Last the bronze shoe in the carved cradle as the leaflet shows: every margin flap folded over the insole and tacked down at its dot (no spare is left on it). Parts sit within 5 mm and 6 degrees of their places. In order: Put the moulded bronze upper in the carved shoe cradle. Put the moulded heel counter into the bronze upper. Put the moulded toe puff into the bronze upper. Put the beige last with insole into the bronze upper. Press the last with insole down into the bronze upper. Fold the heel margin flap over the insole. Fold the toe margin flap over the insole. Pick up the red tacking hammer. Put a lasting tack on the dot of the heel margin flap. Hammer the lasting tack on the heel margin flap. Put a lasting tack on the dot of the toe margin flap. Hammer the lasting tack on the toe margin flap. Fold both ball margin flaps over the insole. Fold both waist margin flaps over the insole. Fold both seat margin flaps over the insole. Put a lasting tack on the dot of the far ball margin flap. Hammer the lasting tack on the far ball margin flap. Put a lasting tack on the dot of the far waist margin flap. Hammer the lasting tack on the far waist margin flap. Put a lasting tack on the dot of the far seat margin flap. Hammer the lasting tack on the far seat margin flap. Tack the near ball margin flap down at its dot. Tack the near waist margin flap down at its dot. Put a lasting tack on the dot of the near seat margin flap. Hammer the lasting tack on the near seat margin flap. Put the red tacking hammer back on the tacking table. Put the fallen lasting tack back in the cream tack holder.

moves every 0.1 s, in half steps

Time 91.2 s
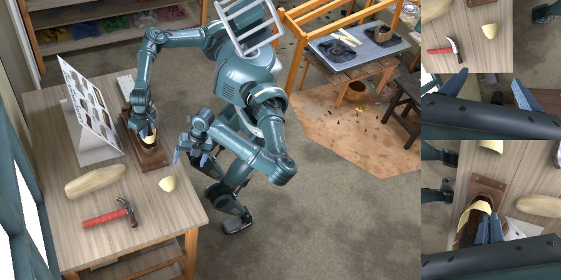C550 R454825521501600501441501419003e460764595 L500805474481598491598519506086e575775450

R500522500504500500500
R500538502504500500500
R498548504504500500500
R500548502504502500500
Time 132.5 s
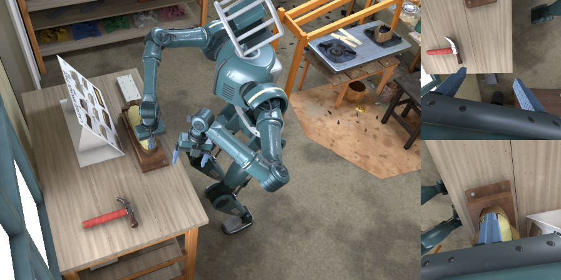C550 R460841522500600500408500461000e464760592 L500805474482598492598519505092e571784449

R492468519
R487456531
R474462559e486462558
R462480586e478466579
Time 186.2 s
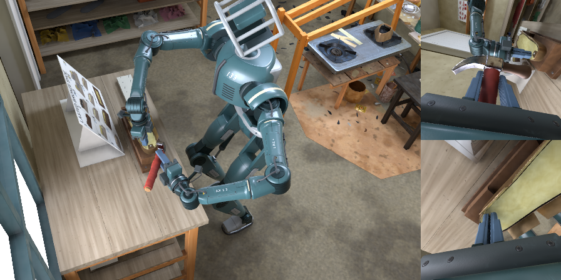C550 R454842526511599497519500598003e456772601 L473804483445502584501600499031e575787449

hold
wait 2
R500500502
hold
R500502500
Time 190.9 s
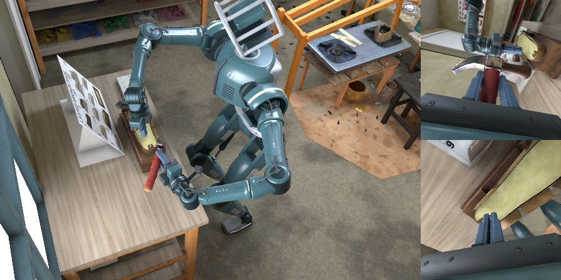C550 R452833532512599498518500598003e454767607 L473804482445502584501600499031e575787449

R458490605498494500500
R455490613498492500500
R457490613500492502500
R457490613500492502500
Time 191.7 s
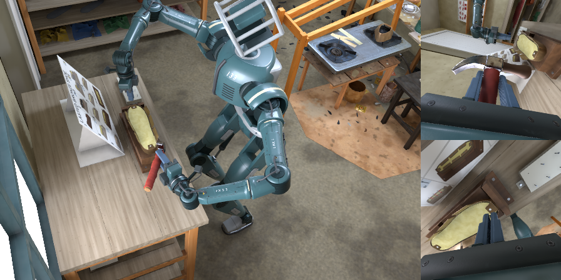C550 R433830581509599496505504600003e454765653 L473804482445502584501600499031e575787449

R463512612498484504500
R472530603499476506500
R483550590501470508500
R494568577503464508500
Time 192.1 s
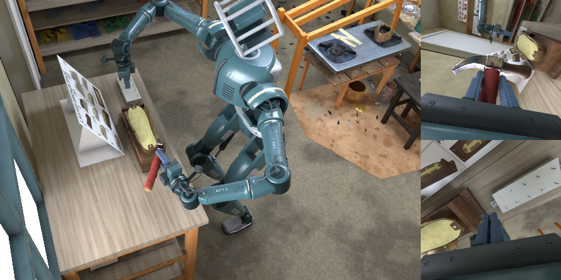C550 R427837604506600496488504599003e460771671 L473804483445502584501600499031e575787449

R499572568503460508500
R495564569503466508500e526520542
R489552569503474506500
R491546547502486504500
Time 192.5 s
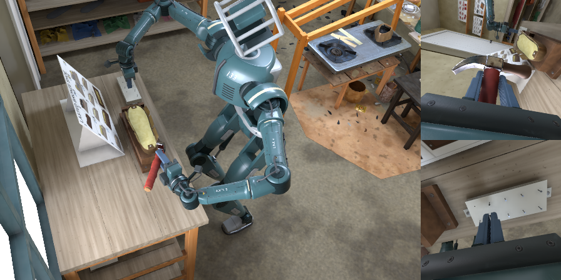C550 R426851620501600499463501593003e466777680 L473804483445502584501600499031e575787449

R496544522500494502500
R499532506
R500522500
R500514500
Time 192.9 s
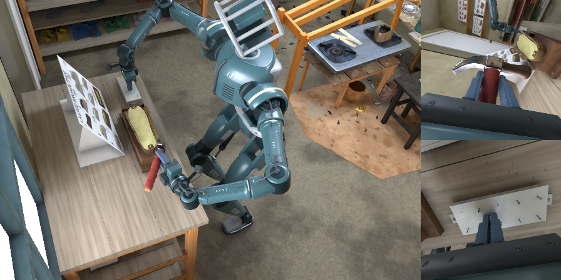C550 R425858623500600500460500592003e466779681 L473804483445502584501600499031e575787449

R500508500
hold
R500500500500500500511
hold
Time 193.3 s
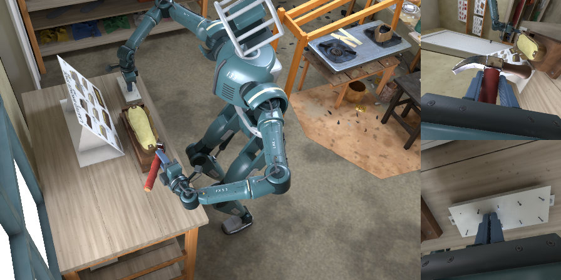C550 R425860623500600500460500592007e466780681 L473804483445502584501600499031e575787449

hold
hold
hold
R500496500
R500488500500500500506
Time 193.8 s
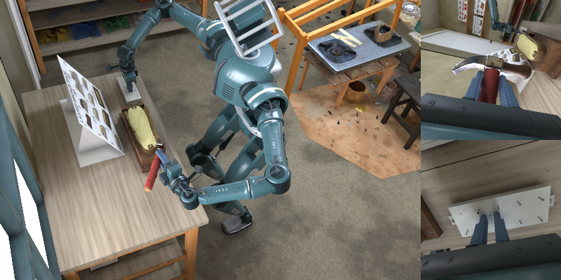C550 R425859623500600500460500592014e466780681 L473804483445502584501600499031e575787449

R502474498500498500500
R505464493500492500500
R517468484500476500500
R527476473500460500500
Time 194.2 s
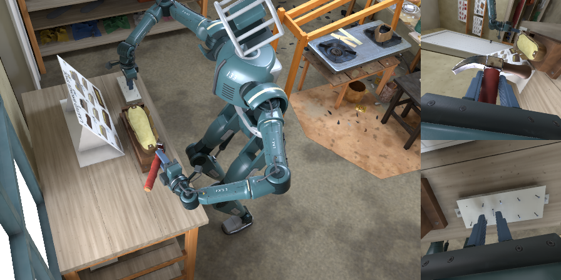C550 R427853621500600500452500588020e466778682 L473804483445502584501600499031e575787449

R535484466500450500500e493486489
R537490466500446500500
R529496473500456500500
R520498480500470498500
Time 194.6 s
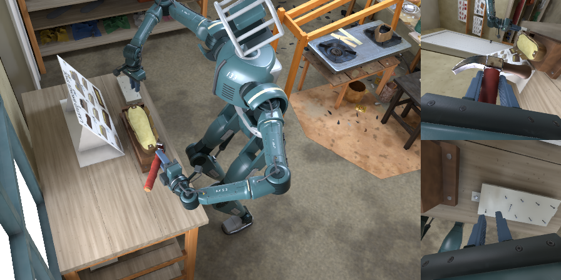C550 R434850614499600500424500565020e465776679 L473804483445502584501600499031e575787449

R511498491500486498500
R504500498500496500500
hold
hold
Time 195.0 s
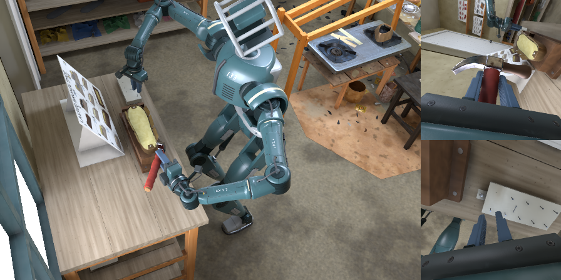C550 R435850613500600500420500559020e464776679 L473804483445502584501600499031e575787449

R500508500498500502496
R500518500496502504500
R500526502497502506500
R502530502499500506500
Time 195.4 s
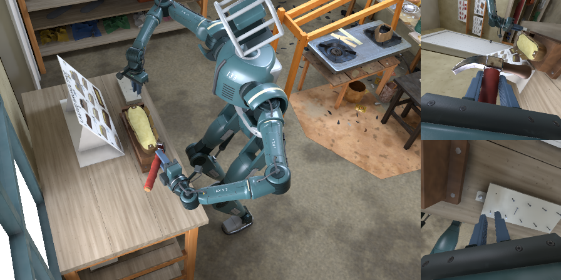C550 R435854613497600499420498560016e465777680 L473804483445502584501600499031e575787449

R502526500498500504500
R500518498
R500512500
hold
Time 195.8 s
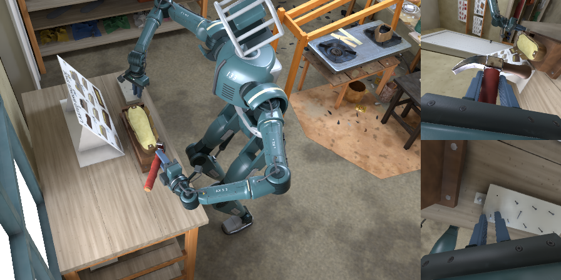C550 R435858613495600498420497560016e465779679 L473804483445502584501600499031e575787449

hold
R500500500500500500484
hold
hold
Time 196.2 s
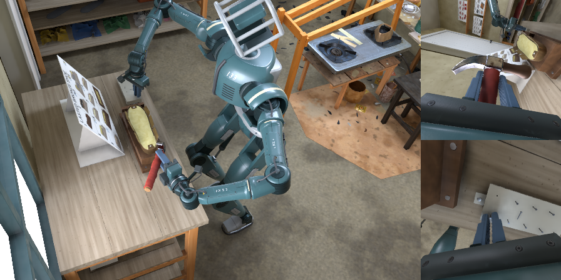C550 R435858613495600498420497560003e465779679 L473804483445502584501600499031e575787449

hold
hold
hold
R500494500
R500488500
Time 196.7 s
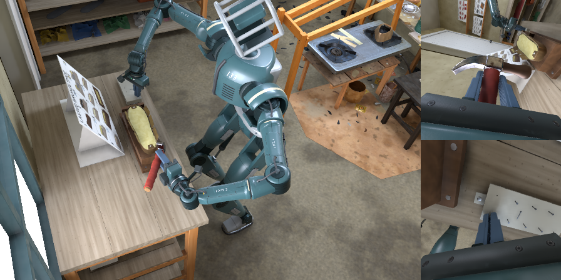C550 R435858613495600498420497560002e465779679 L473804483445502584501600499031e575787449

R500478500
R500470500
R503458492
R506446479502500498500
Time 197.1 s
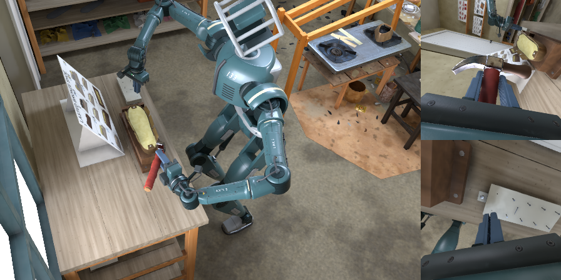C550 R436850611495600498420497560002e465777680 L473804483445502584501600499031e575787449

R514432454502500496500e481466468
R519424430502500496500
R524428415504500496500
R527440405502500496500
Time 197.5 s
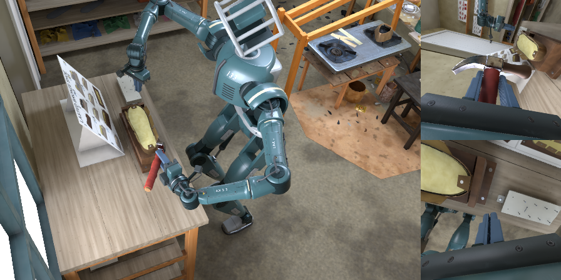C550 R440834595498600500420499560002e460769670 L473804483445502584501600499031e575787449

R530464395500500496500
R531486386500500498500e467474395
R533498382
R533500382
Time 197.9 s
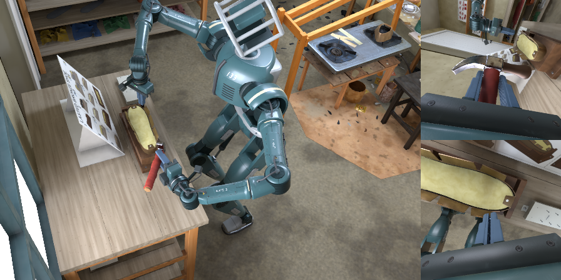C550 R447831570500600500420500560002e452764647 L473804483445502584501600499031e575787449

R532502380
R532502380
R533500382
R533500382e519500384
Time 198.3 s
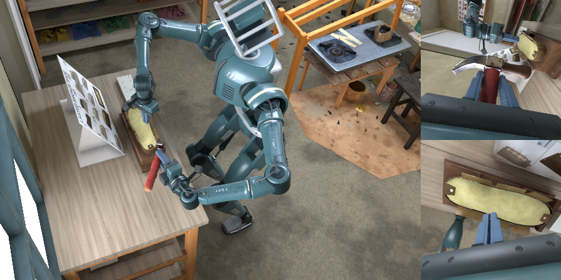C550 R455831543500600500420500560002e452764620 L473804483445502584501600499031e575787449

R531504388
R526510401
R517514432
R508514463
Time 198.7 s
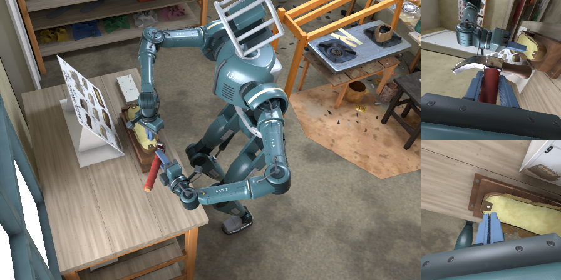C550 R460833524500600500420500560002e457767599 L473804482445502584501600499031e575787449

R501508486
hold
hold
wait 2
R500506502
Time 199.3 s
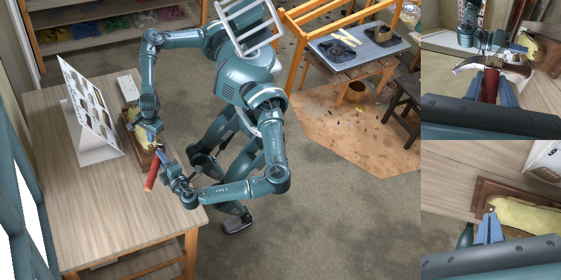C550 R460834523500600500420500560002e458767598 L473804483445502584501600499031e575787449

R500512502
R500518502
R500520500502500500500
R500516500
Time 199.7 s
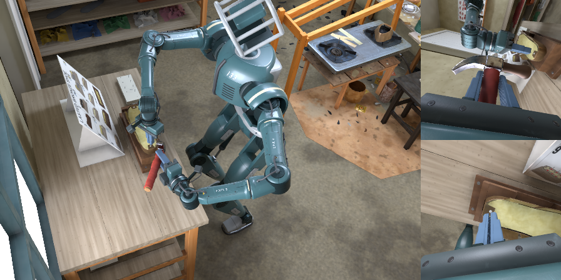C550 R460837524500600500420500560002e458769597 L473804483445502584501600499031e575787449

R500512500
hold
R500504502
hold
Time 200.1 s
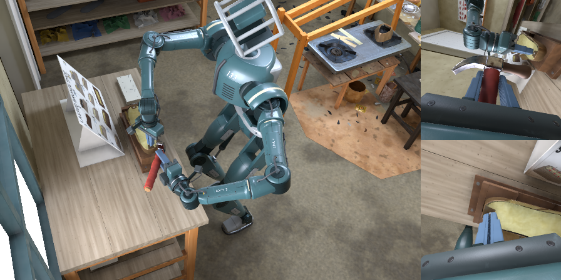C550 R460839524500600500420500560002e458770597 L473804483445502584501600499031e575787449

hold
R500504500
R500506500
R500508502
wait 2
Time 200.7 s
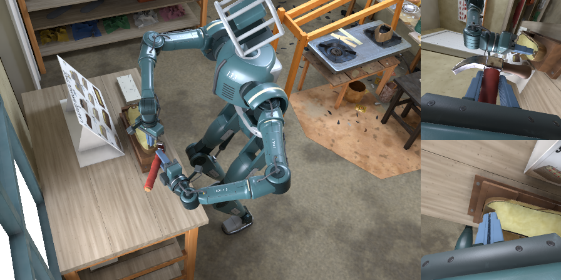C550 R460839524500600500420500560002e458770597 L473804483445502584501600499031e575787449

R500508502
R500510502
hold
R500512502
hold
hold
R500510502
hold
R500508500
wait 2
R500506502500500500518
hold
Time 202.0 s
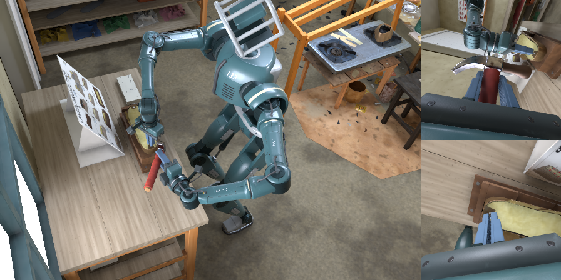C550 R460839524500600500420500560008e458770597 L473804483445502584501600499031e575787449

R500506500
hold
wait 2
R500498500
R500492500
